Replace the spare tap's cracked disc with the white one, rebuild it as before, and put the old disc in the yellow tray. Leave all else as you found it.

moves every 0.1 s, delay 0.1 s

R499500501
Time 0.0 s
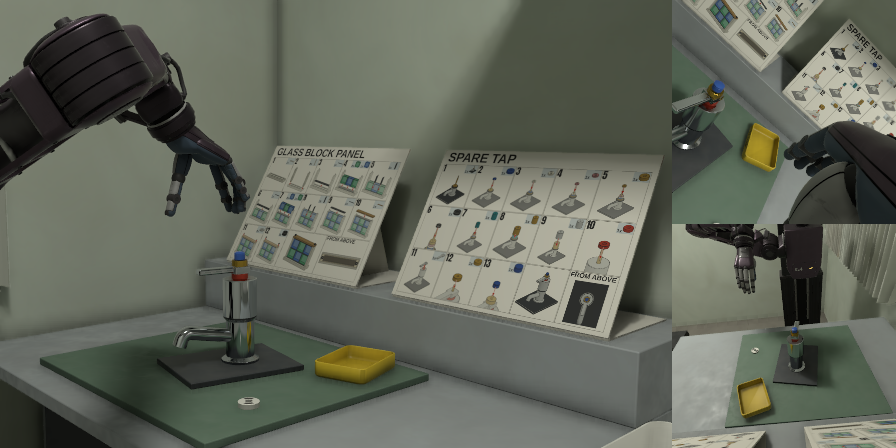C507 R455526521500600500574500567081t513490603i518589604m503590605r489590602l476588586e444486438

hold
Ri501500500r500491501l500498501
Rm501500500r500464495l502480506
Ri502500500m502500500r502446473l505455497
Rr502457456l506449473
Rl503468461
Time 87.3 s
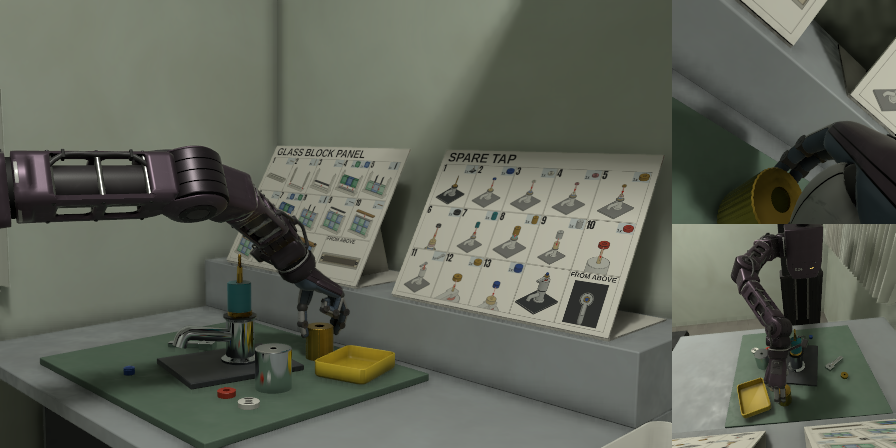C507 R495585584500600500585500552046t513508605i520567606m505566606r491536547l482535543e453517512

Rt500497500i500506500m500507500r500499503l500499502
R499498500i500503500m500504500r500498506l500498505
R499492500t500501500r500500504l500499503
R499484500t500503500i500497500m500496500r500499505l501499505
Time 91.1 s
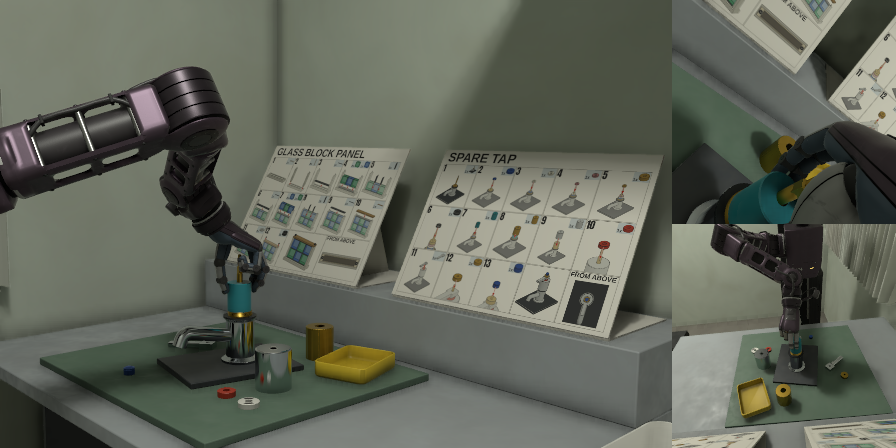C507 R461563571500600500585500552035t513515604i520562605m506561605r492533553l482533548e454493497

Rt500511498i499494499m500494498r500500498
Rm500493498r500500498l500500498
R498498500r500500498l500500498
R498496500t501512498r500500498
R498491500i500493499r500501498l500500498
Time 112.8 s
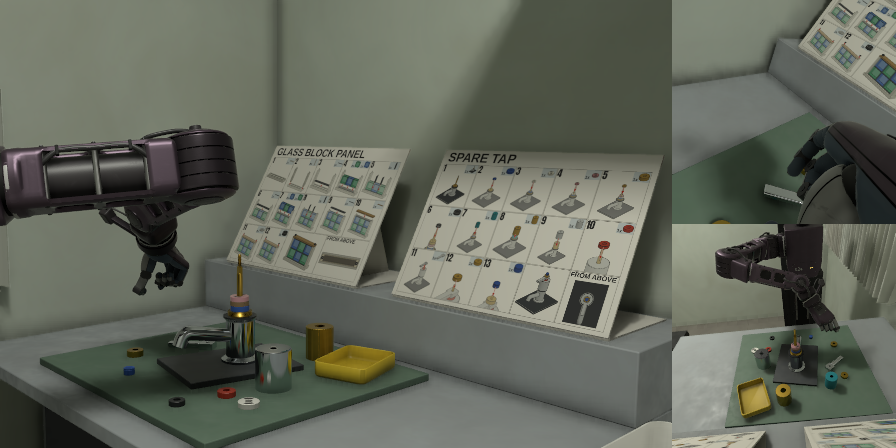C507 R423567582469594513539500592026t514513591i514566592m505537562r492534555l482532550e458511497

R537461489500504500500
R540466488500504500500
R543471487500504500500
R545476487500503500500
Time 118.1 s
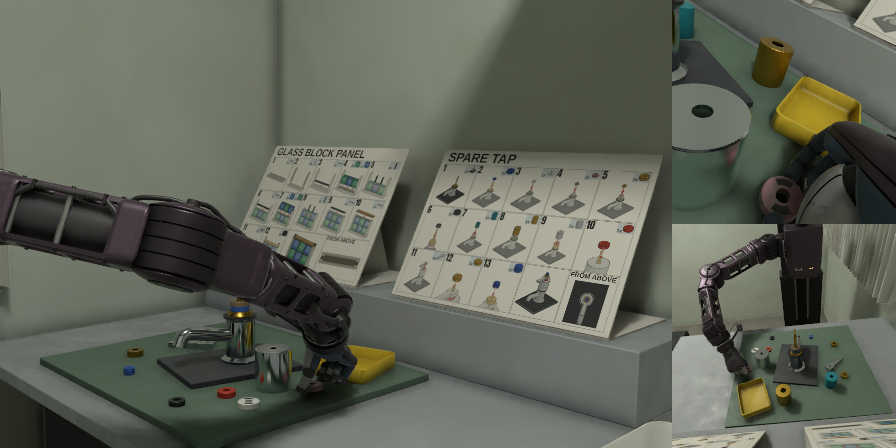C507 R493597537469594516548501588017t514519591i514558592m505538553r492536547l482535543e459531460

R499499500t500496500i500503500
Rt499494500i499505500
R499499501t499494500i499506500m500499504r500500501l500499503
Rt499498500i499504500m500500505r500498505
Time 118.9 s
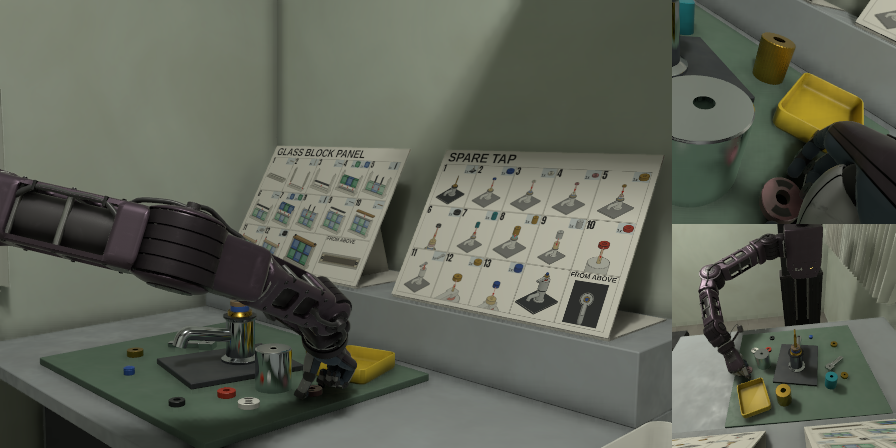C507 R493598537470594516548500588026t513513591i513565592m505537559r492535552l482533548e459532460

R497484501500502500500t500499500i500501500l500500501
R495472504500506500500m500500501r500500502l500500501e501479492
R490461509500510499500e502470492
R484454516500514499500r500499502l501499501e501465492
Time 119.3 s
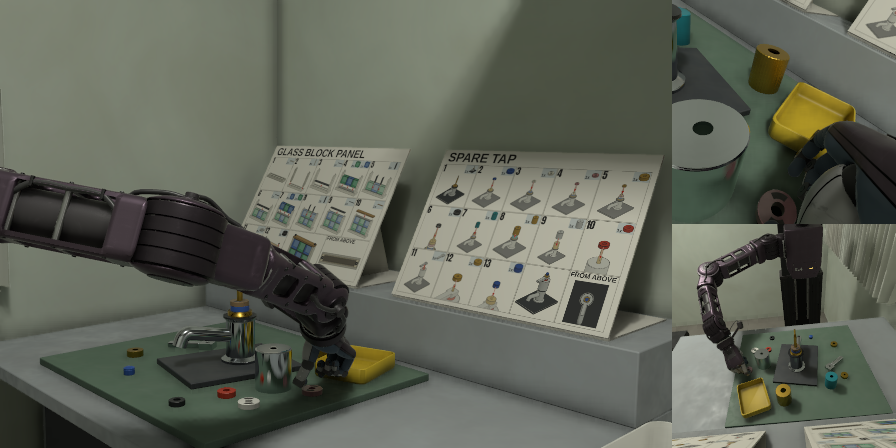C507 R492592537470594517551501586026t514513591i513566592m505536562r492534553l482533549e459527458

R479453521500517500500e499465496
R475455525500519501500
R473458528500519501500
R472460530500519500500
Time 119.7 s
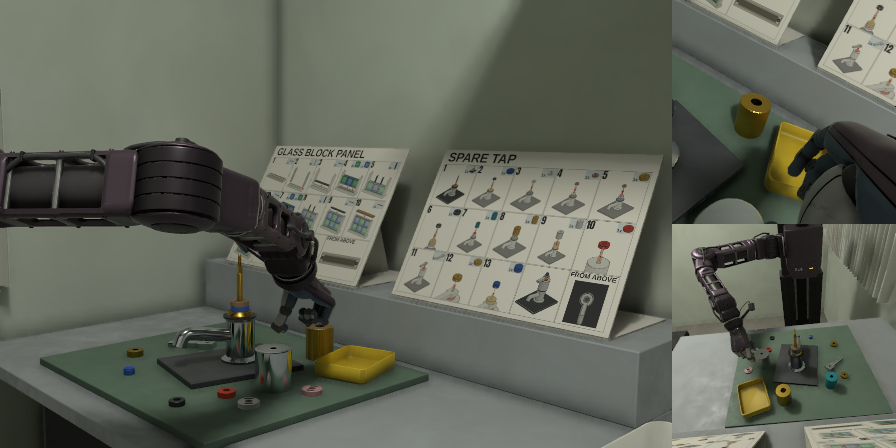C507 R485573545476594523569500572026t514513591i513566592m505537562r492534555l482533550e460513457

R471462531501519500500
R470464532501519500500
R469468533500517500500e500478537
R469471534500515500500e498477541
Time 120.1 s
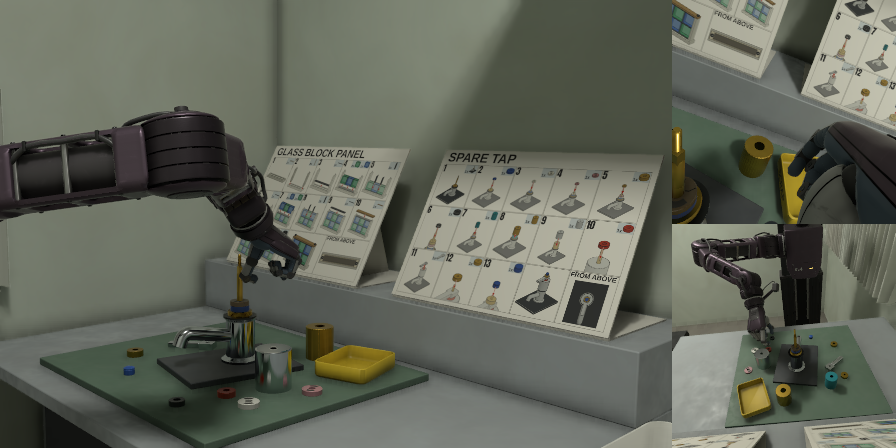C507 R473557558483594529586500551026t514513591i513566592m505537562r492533555l482533550e460505466

R472480530500511501500e496482537
R479491523
R487498513500502500500
R494501505
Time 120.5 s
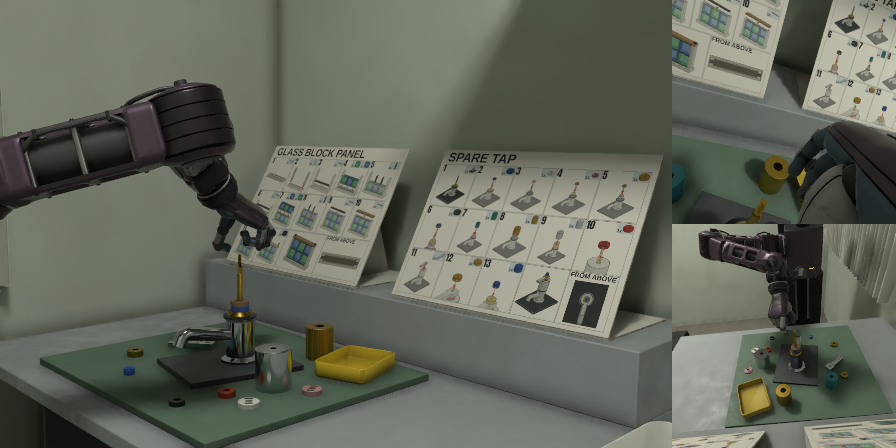C507 R462549570487594531593500537026t514513591i513566592m505537562r492533555l482533550e459498481

hold
hold
hold
R498508500
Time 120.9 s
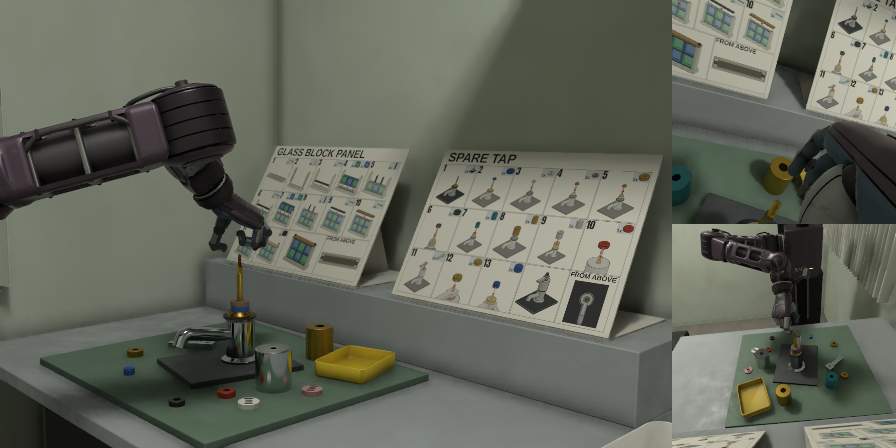C507 R461549571488594532593500536026t514513591i513566592m505537562r492533555l482533550e459498483

R498518500
R499526500
R499530501
R499532501
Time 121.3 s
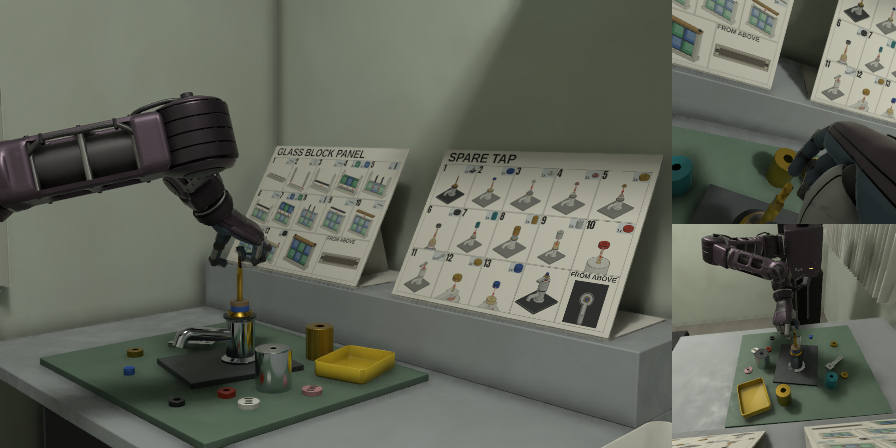C507 R461557571488594531593500536026t514513591i513566592m505537562r492533555l482533550e459501484

R499531500e502515505
R498527500
R498522500t500505500i501495500
R499512500
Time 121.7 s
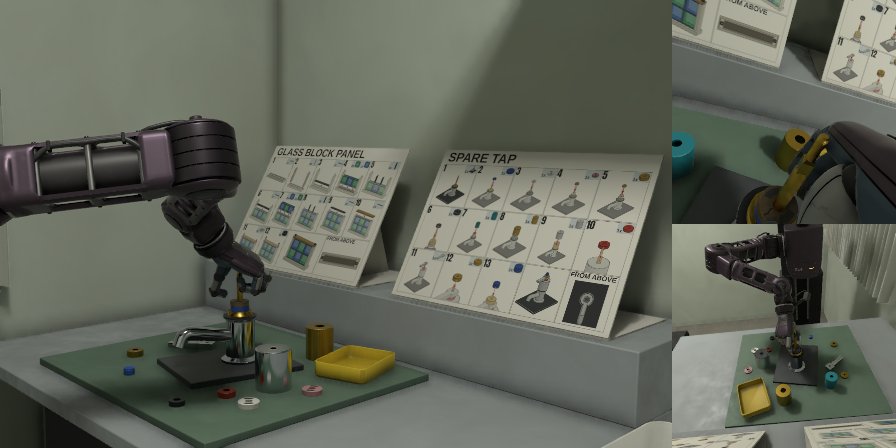C507 R461569572488594532593500536026t514513591i513566592m505537562r492533555l482533550e460508486

R499505500i500495500
Ri500495500
Ri500495500
Rt500501500i500497500
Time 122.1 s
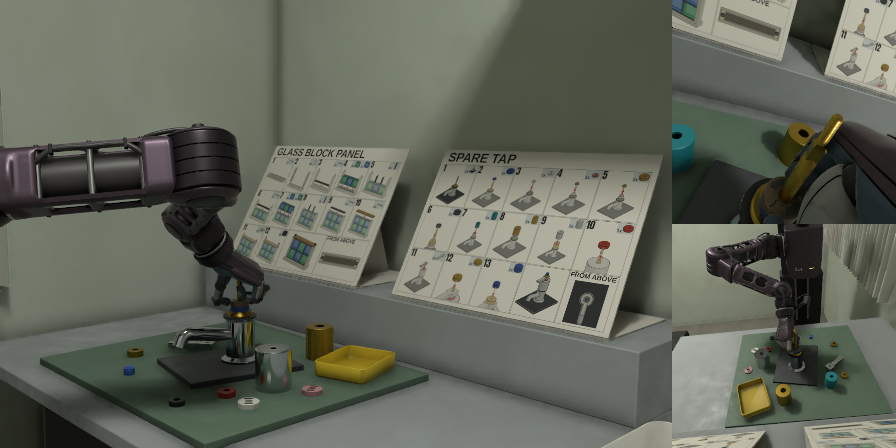C507 R461572572488594532593500536018t514518591i514560592m505537562r492533555l482533550e461510486

Rt501503499i500500499
Rt500501499i500497499
Rt500503499i501494498m500500498r500501498l500501499
Rt500505498i501491497m500500497r500500497l500500498
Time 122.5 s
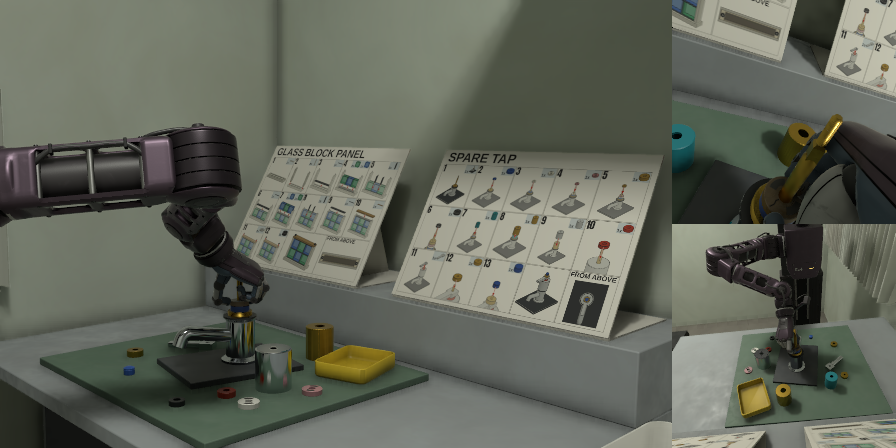C507 R461572572488594532593500536017t514518590i514559592m505537562r492533555l482533550e461510486

hold
Rt500507498i501492497m500500497r500500498l501500498
Rr500500498l501500498
Rm500500497r500500498
Rt501506498r499500498l500500498
R499498500
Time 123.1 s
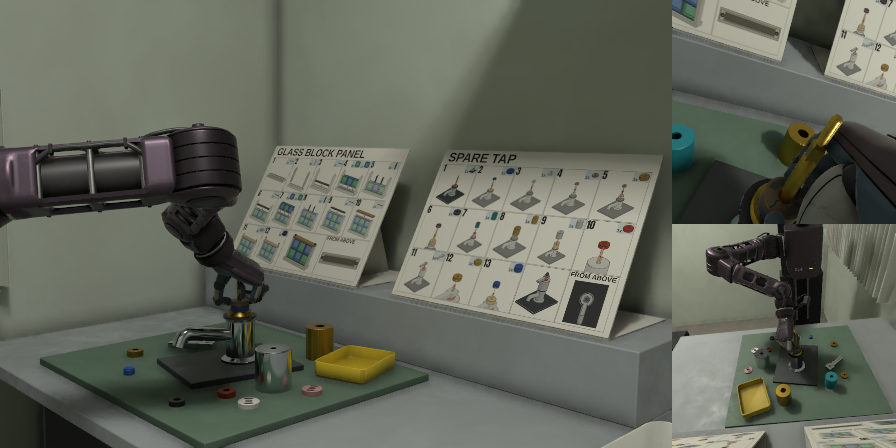C507 R461572572488594532593500536016t514519591i514558592m505537557r492534551l483533546e461510486

R499496500m500500498r500500498l500500498
R498491500
R498486500
R498481500t500506498m500501498r500501499l500501499
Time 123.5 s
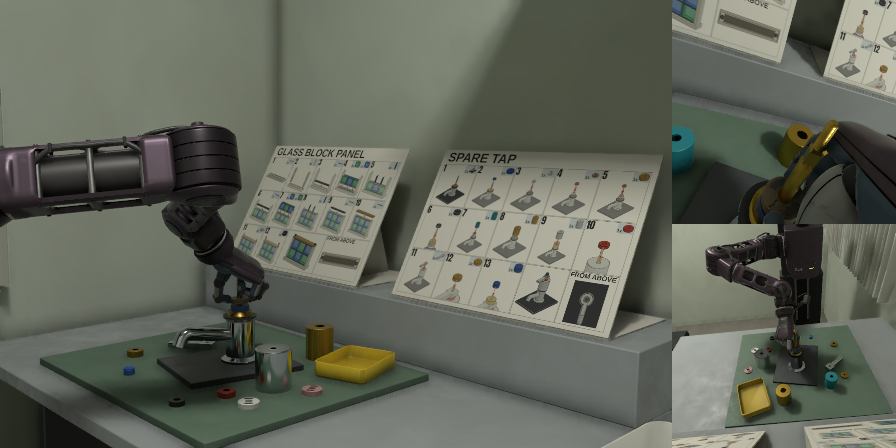C507 R461570572488594532593500536016t514519591i514558592m505537555r492533549l482533544e461509486

R498477500
R498475500e498484496
R499475500500499500500e498484495
R498475500r499501499l500501499e498486495
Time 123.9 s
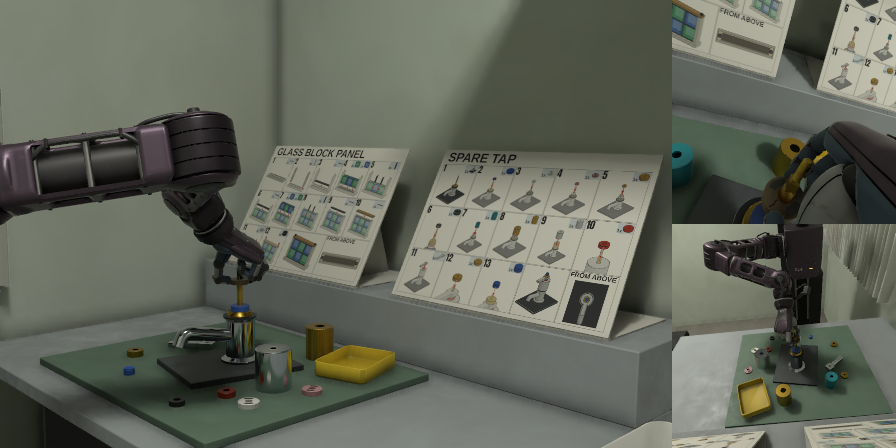C507 R461562572488594532593500536017t514519591i514558592m505538553r492534548l482534544e460505485

R498476500e498488495
R499476500e497487497
R501477500
R508484499
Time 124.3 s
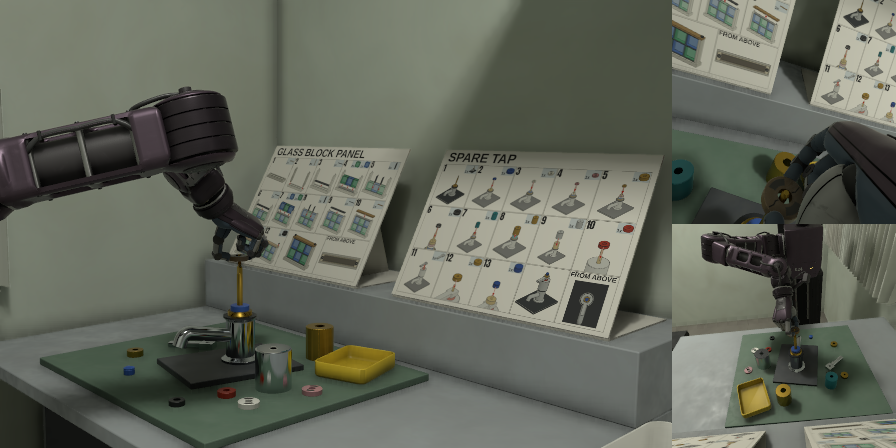C507 R461552572487594532593500537017t514519591i514558592m505538553r491535547l482535543e459499483

R518492497498499499500
R532504495496497498500
R541514494494496497500
R545522493493496497500
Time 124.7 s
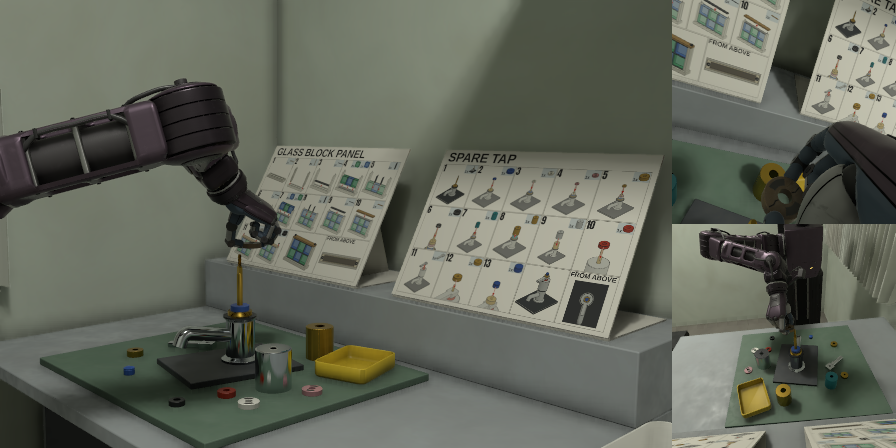C507 R469548570488595529592500539017t514519591i514558592m505538553r491535547l482535543e459498481

R545525493493496497500
R543527493494495496500e502512505
R541530494494495496500
R540533494493495496500
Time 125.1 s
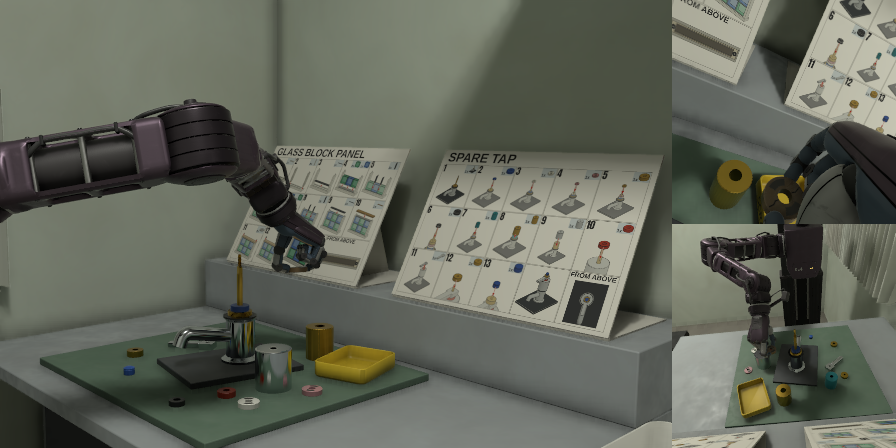C507 R488559567490598519589501545017t514519591i514558592m505538553r491535547l482535543e460504482

R538536495493496496500
R532538495494496496500
R525538496495496496500
R516533498
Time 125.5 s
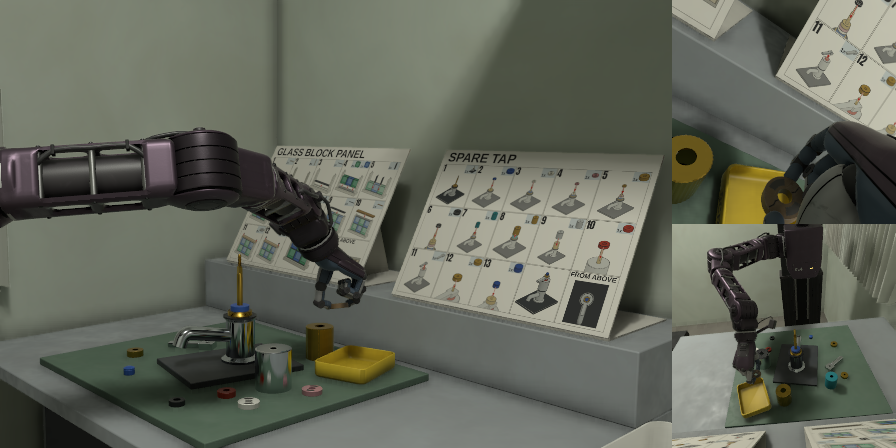C507 R504574565494599508586501551017t514519591i514558592m505538553r491535547l482535543e460513489

R507525499
R502513500
R499504500
hold
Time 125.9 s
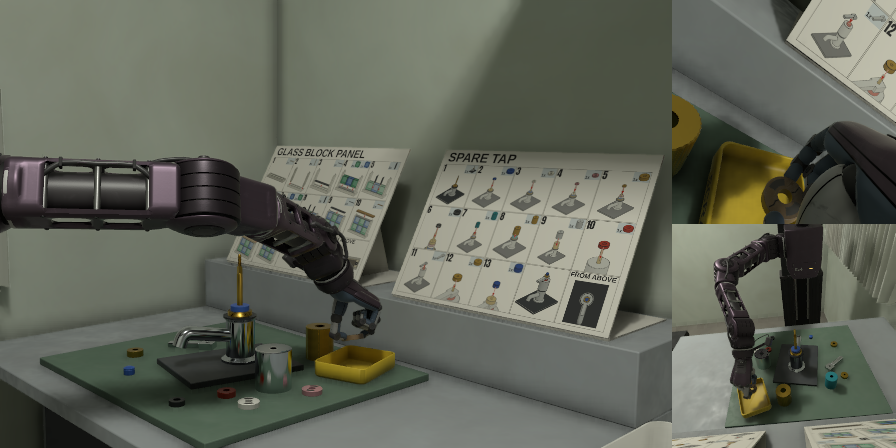C507 R509585564496600506585501552017t514519591i514558592m505538553r491535547l482535543e460520492

hold
R500505501
R500512502
R500517502
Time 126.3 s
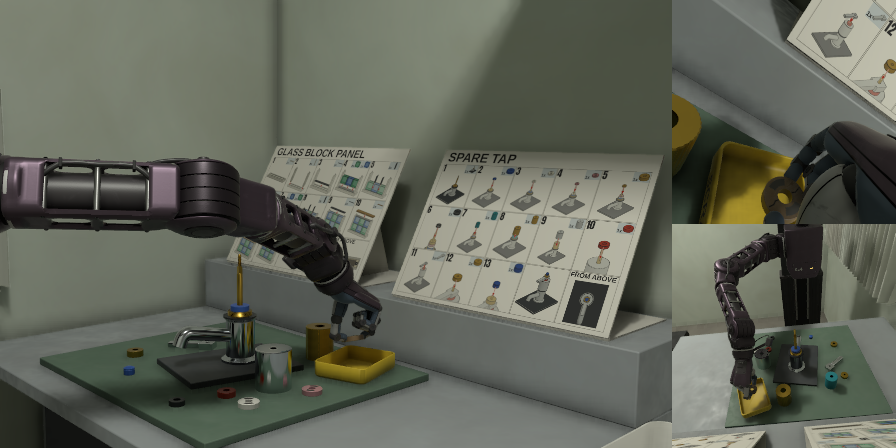C507 R510585564496600506585500552017t514519591i514558592m505538553r491535547l482535543e460521493

R500518501500500499500e498510507
R499517500e498508506
R499514500t499505498i501494498r500501500
R499509500t500502499i501498499
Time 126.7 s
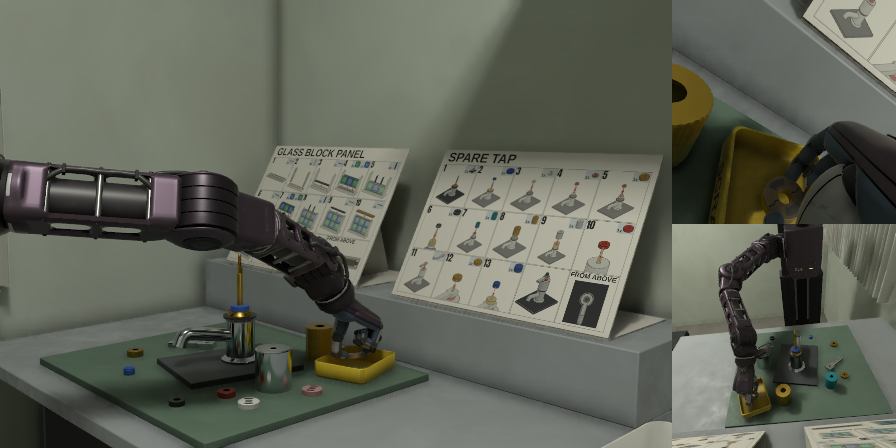C507 R510593565496600506585500553017t514519591i514558592m505538553r491535547l482535543e459525495

R499504500t500499500i500501500r500499500
Rt500496500i499503500r500499500
Rt499494500i499504500
hold
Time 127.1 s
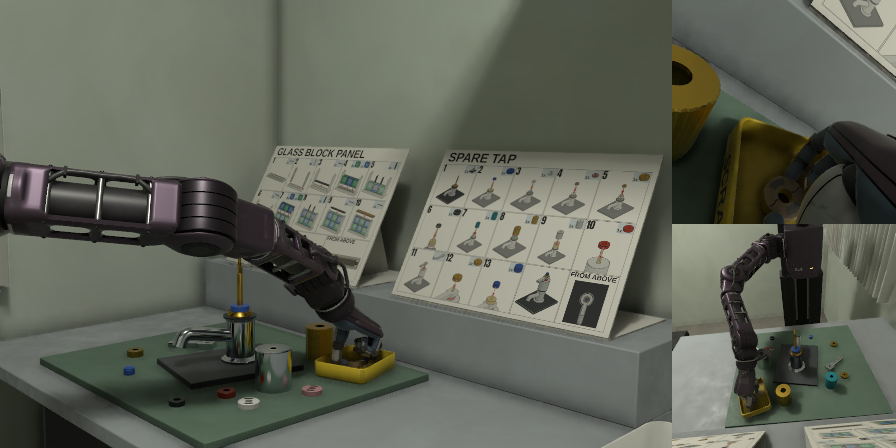C507 R510596565496600506585500552019t514518591i514560592m505538553r491535547l482535543e458527496

Rt500499500i500503500m500499503r500500502l500499502
R499498500m500499506r500499505l500499503
R498489500m500499506r500499504l500499505
R498478499t500498500i500502500m500500505
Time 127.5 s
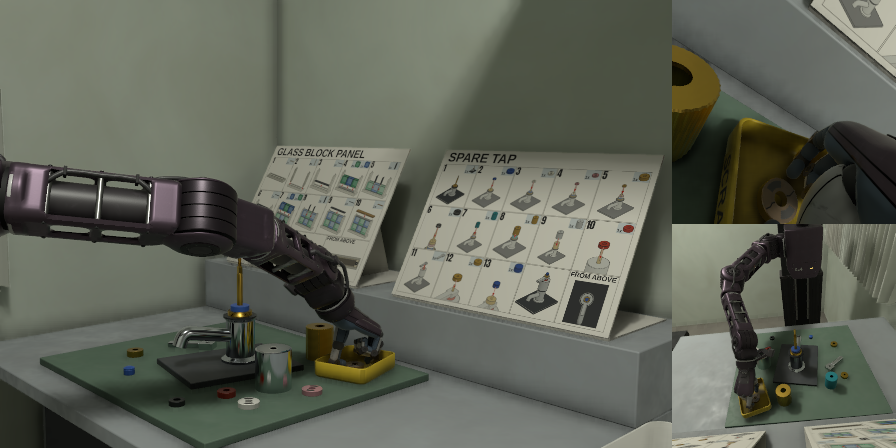C507 R510596565496600506585500552024t513514591i514564592m505537556r492534549l482534544e458526496

R494469494501500501500m500500504r500500502
R488465488503500502500l500500501
R478467477504500503500r500500502l500500501e506473457
R469473467505500504500r500500502e504477446
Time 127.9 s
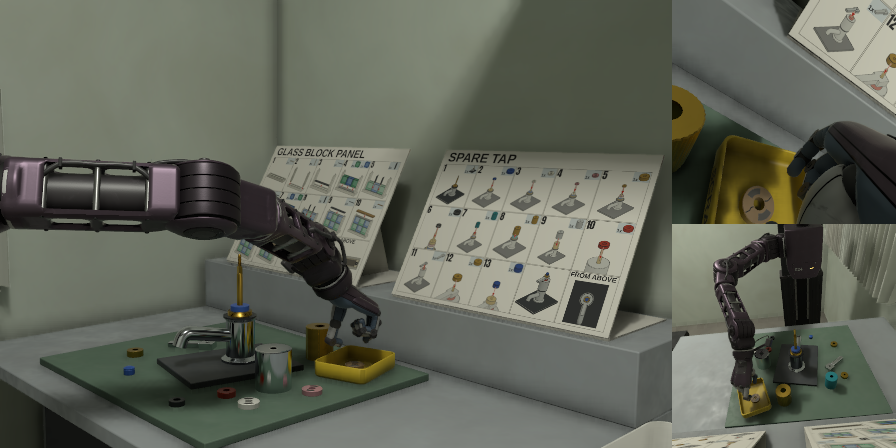C507 R508585562495600508585500552026t514513591i514566592m505537562r492534553l481533548e461519489

R463483461506500504500l501500501e500486440
R461490459506500504500r500500502e496496440
R461497459506500504500e492503443
R460503458506500505500l500500501e488508445
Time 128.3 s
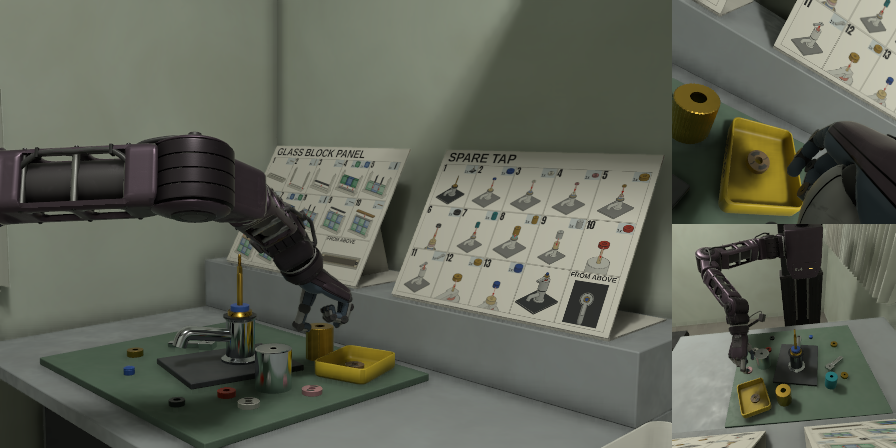C507 R494576547491598516585499552027t514513591i514566592m505537562r492534555l482533549e461513466

R461510459506500505500e484509446
R462516460506499504500l500499501
R466525464505499504500
R471530471504500504500
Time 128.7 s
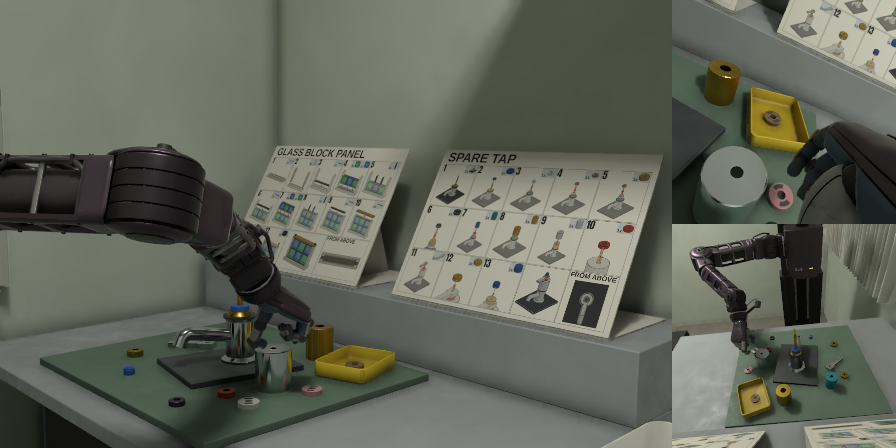C507 R479580530486596525585499552027t514513591i514566592m505537562r492534556l482533550e455517443

R481530482503500503500
R490524491
R496515497
hold
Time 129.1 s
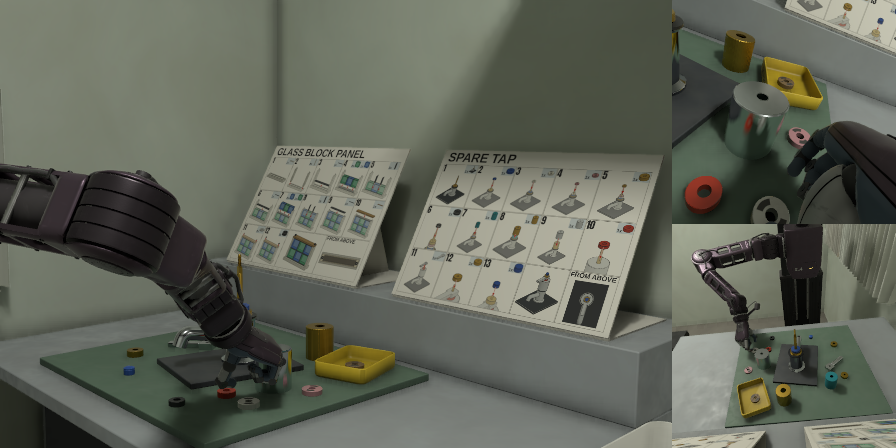C507 R470591522482594530585500552027t514513591i514566592m505537562r492534556l482532550e451522436

hold
hold
hold
R500500501
R501500501
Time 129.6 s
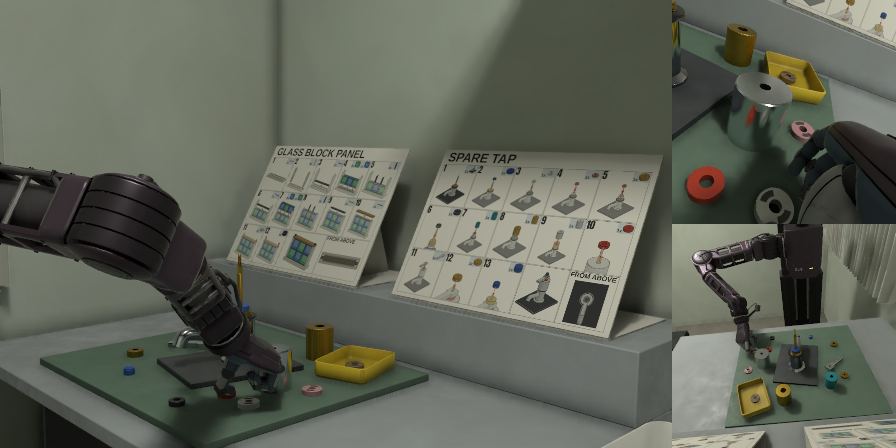C507 R470592521482594529585500552027t514513591i514566592m505537562r492534556l482532550e451522436

hold
hold
hold
R499505501
R498510502
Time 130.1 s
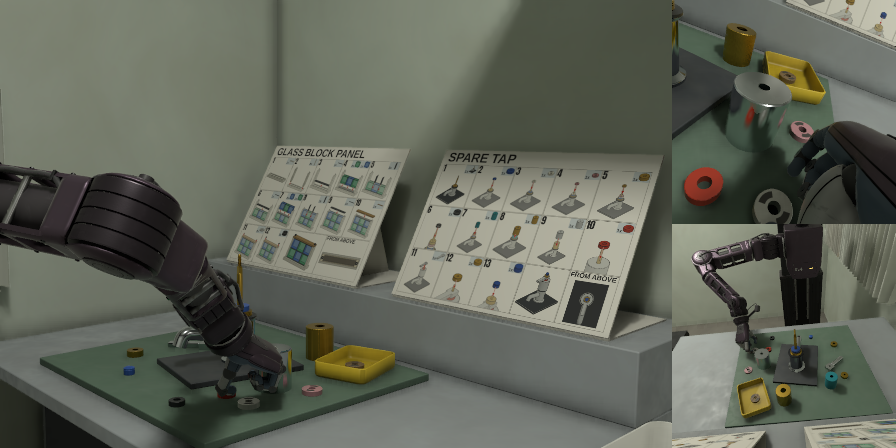C507 R471593522482594529585500552027t514513591i514566592m505537562r492534556l482532550e451522436

R499512502
R499511501t500505500i500495500
R499507500
R499504500i500495500
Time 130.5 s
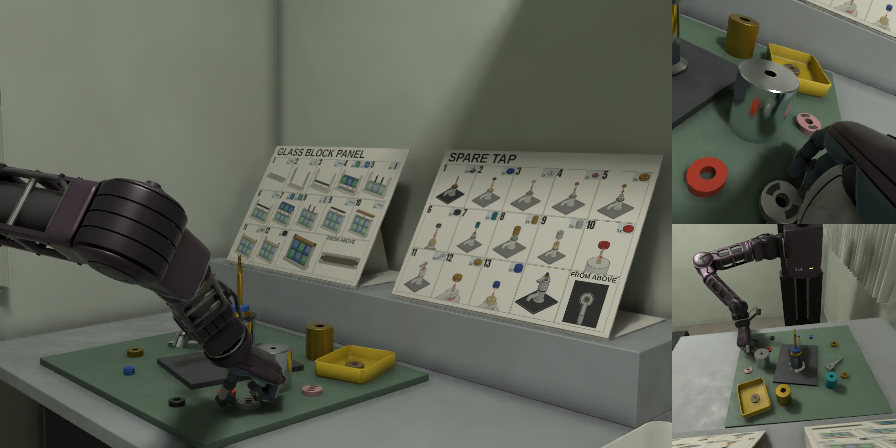C507 R471597522482594529585500552025t513513591i514565592m505537562r492534556l482532550e452524438

Ri501494500
hold
Rt501502500i501495500
Rt500499499i500499499
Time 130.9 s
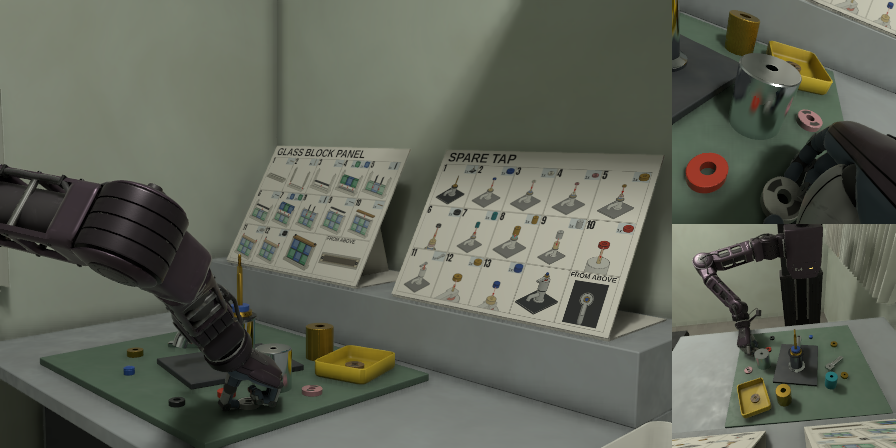C507 R471598522482594530585500552018t514517591i514559592m505537562r492534556l482532550e452524438

Rt500502499i500496498m500500499r500500498l500500499
R499499501t500505498i501494497m500500497l501500498
R499495501t500506499r500500497
R499484502500501500500t500504499i501495499m500500497l501500498
R498472505500503500500t500502500i501496500m500500497r500500498l501500498
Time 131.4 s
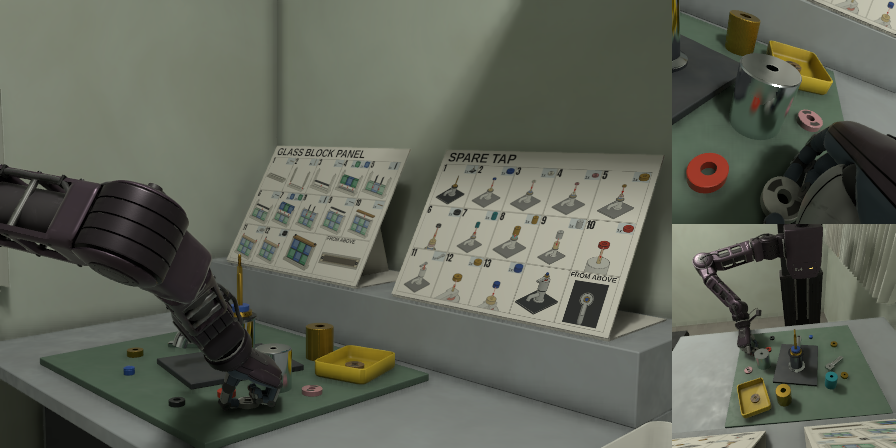C507 R470597522482594529585500552017t514518590i514558591m505537560r492534554l482533549e452524438

R497460512500506500500i500496499r500500498l500500498e502486501
R496452520499507499500m500500498r500500498
R494450527499508500500r500501498l500501499
R493452532500508500500t500503498i501494498m500500499l500501499
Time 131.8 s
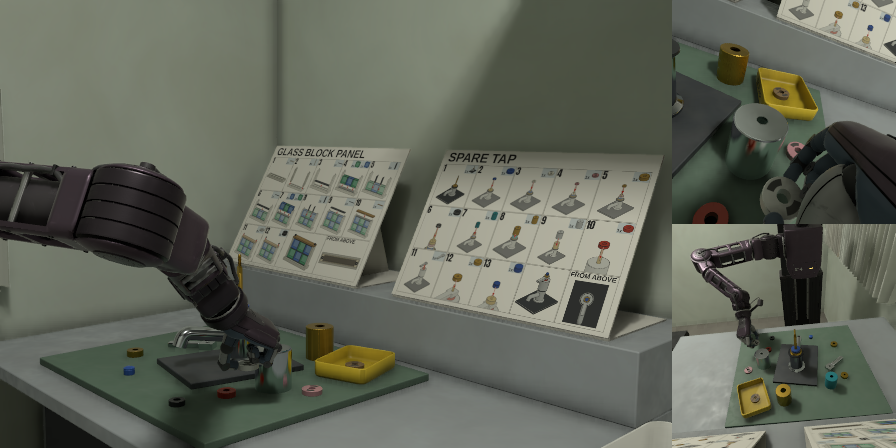C507 R470582527485594530589500546017t514519591i514558592m505537557r492533551l482533547e453519438

R493454537500508500500m500501498r500501498l500501499
R492457540500508500500t500504498i501493497l500501498
R492460542500509500500i501492497m500500498r500501498
R491463544500509500500t499505498m500500498e509476549
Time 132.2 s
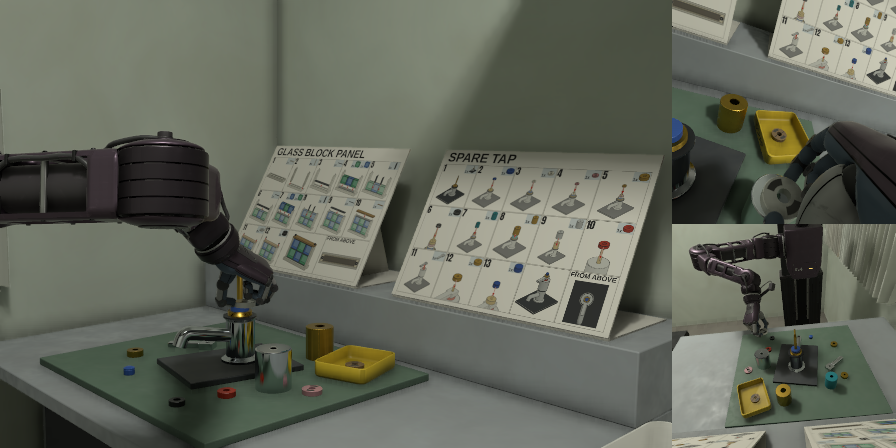C507 R467563541488594532594500535017t514519591i514558592m505538555r492534549l482534545e458512452

R490466547500508500500l500501499e504469553
R490470548500508500500r500501499e497462555
R491478545500506499500t500505498e491463551
R492487539500504499500e488469543
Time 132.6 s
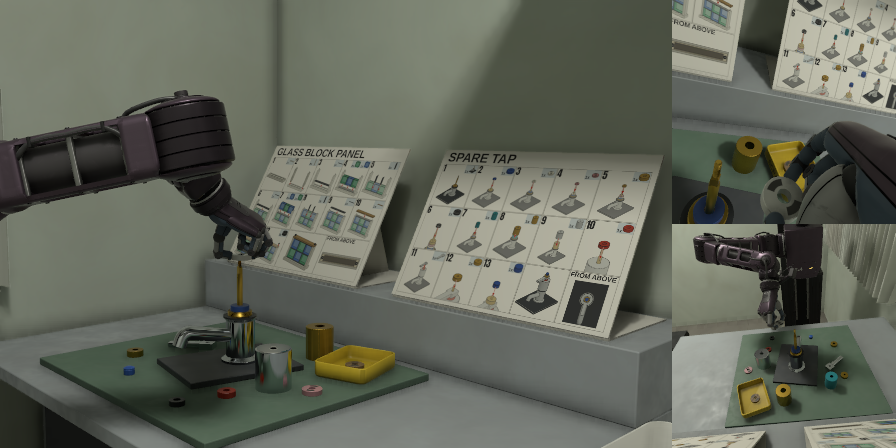C507 R464549560491594533597501523017t514519591i514558592m505538553r492535548l482535543e460499474

R495500525e492485528
R497509512t500503499i501494498
R498509503t500501499i501495498m500500501
Rm500500502r500500501l500499501
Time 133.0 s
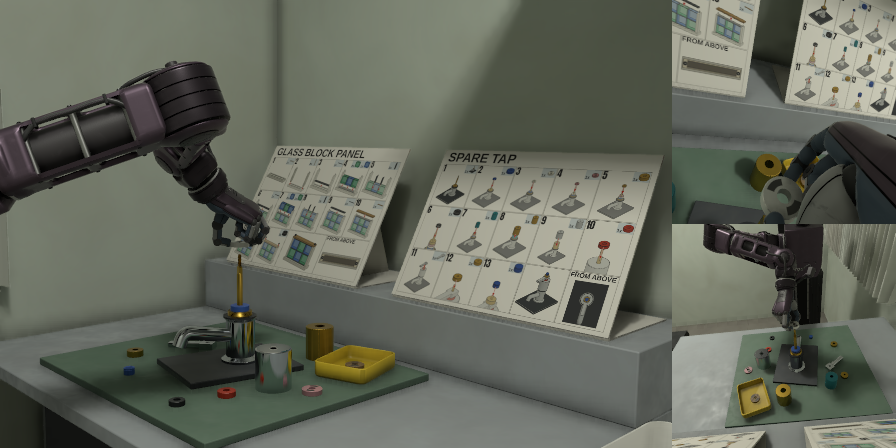C507 R462548572493594533598500520017t514519591i514558592m505538553r492536548l482535543e456492488

hold
Rt499501499m500500502r500499502
hold
hold
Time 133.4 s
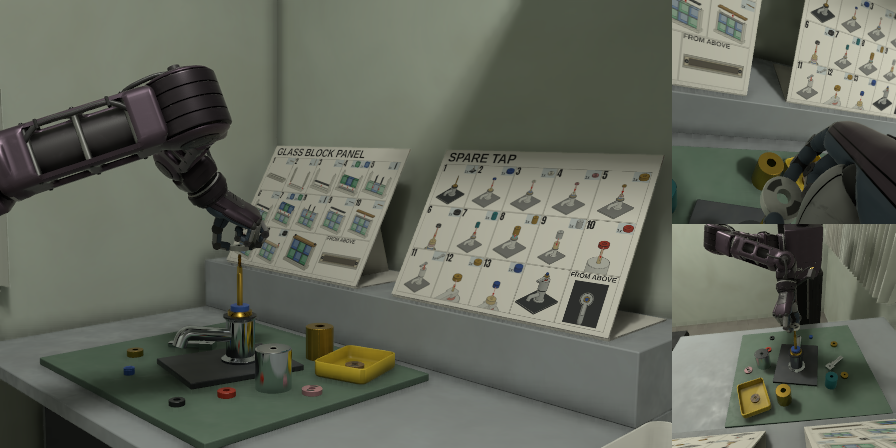C507 R461549572493594533598500520017t514518591i514558592m505537555r492535549l482534544e456493488

hold
hold
R498499500
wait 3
R499501500
R499504500
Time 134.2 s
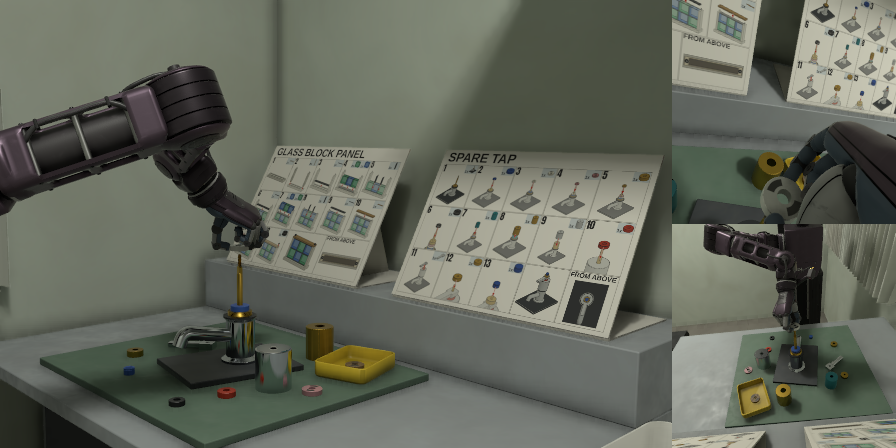C507 R461549572493594533598500520017t514518591i514558592m505537556r492535550l482534544e456493488

R499508499
R499512499
R499514500
R499515500
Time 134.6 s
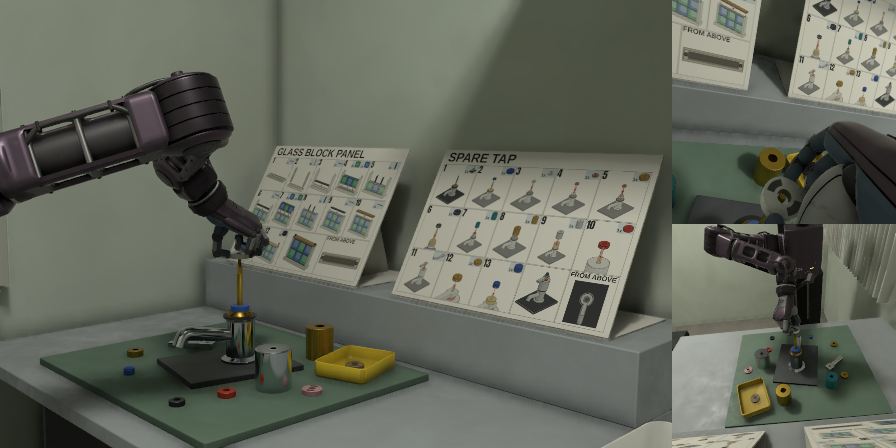C507 R462553571493594533598500520017t514518591i514558592m505537556r492535550l482534544e457494488

R499515501
R498515500
R498515500
R499515500e501506503
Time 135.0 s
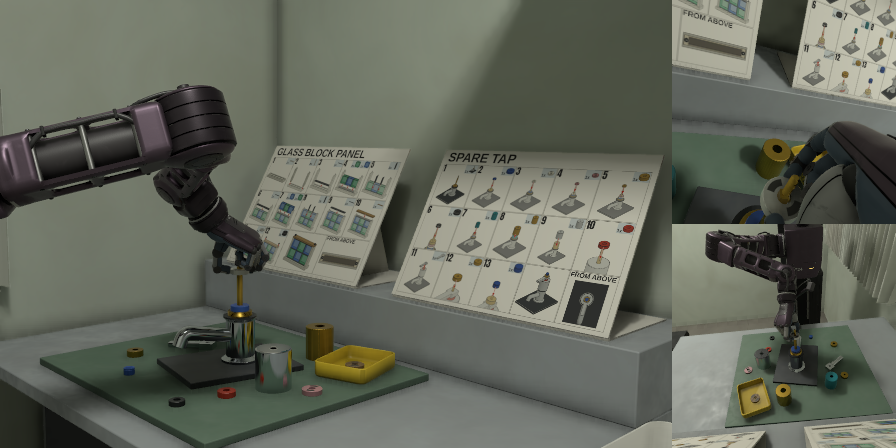C507 R461559572493594533598500520017t514518591i514558592m505537556r492535550l482534544e458498489

R499515500
R499515500
R498515500
R498515500
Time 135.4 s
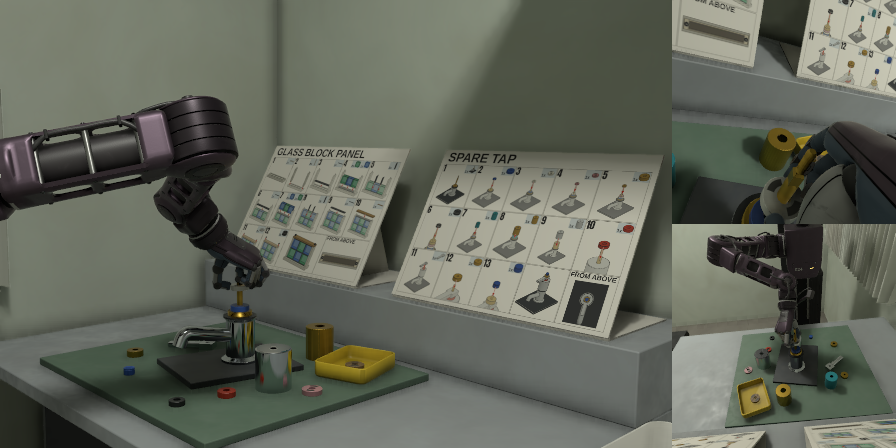C507 R462566571493594533598500520017t514518591i514558592m505537556r492535550l482534544e458501491

R498513500
R499511500i500497499l501500501
R499507500t500501500i500499500l500500501
Rt500499500i500501500l500500499
